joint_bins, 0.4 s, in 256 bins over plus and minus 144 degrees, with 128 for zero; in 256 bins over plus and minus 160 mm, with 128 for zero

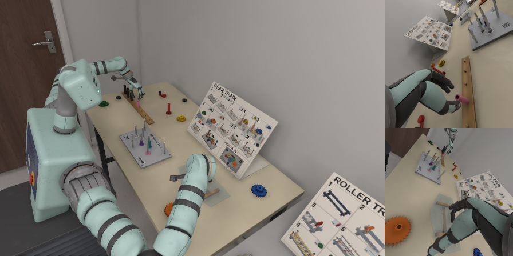R joints 13 94 22 123 135 -79 5, 435 -298 127, 0 0 -100, 57 82 0, 81, tips 13 -10 103, 18 89 104, 3 90 105. L joints 50 94 -27 83 147 -82 -29, 545 440 84, 0 -1 -100, -59 80 -1, 27, tips 13 -20 104, 20 -59 105, 5 -60 105. Torso joints 119. Base. Camera 58 -768 807, 49 65 -59, 82 -56 7

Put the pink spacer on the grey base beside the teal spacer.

128 128 128 128 128 128 128 255 128 128 128 128 128 128 128 128 128 128 127 128 128 127 129 128 78 128 126 129 128 130 129 128 130 128 128 128 128 128
